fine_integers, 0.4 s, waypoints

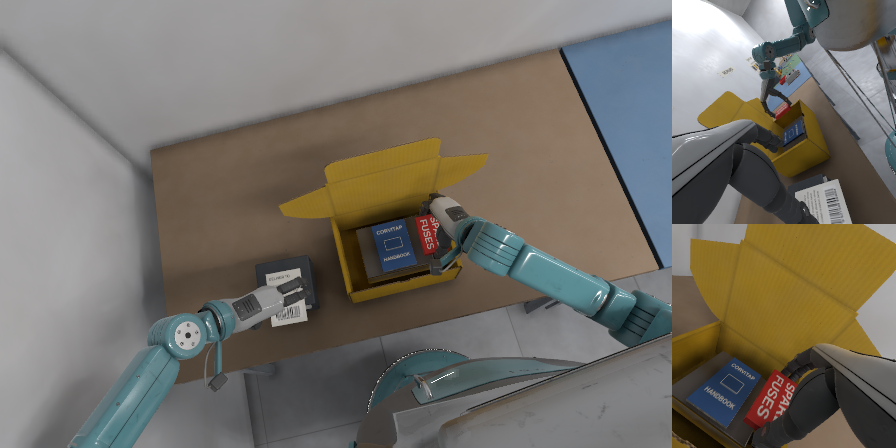R 405 -26 150, 1 21 -98, 100 0 1, 75, tips 15 0 125, 21 90 126, 4 90 125. L 318 294 202, 13 -13 -98, -32 93 -16, 96, tips 15 12 123, 21 -106 124, 4 -106 125. Base. Camera 131 133 1096, 34 2 -94, -22 -97 -10
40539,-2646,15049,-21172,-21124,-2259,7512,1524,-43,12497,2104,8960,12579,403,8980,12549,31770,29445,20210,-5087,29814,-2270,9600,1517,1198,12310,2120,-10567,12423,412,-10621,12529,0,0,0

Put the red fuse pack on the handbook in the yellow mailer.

42102,4650,15043,-20692,-21538,-2261,6035,1532,872,12590,2092,8455,12658,403,8585,12535,31781,29439,20211,-5085,29812,-2282,9600,1517,1198,12310,2120,-10567,12424,412,-10620,12530,3,0,0
